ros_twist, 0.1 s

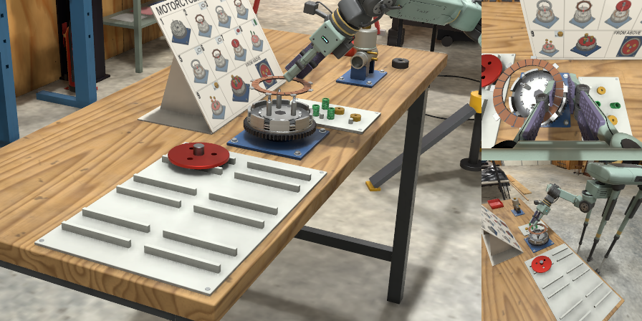R 692 165 130, 61 25 -75, 39 -92 0, 21. Base. Camera -447 1326 626, 69 -61 -40, -66 -75 2

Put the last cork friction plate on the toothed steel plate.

twist: {linear: {x: 0.001, y: -0.002, z: -0.055}, angular: {x: 0.00, y: 0.00, z: 0.00}}
gripper: {position: 0.000}
cmd_vel: {linear: {x: 0.000, y: 0.000}, angular: {z: 0.00}}
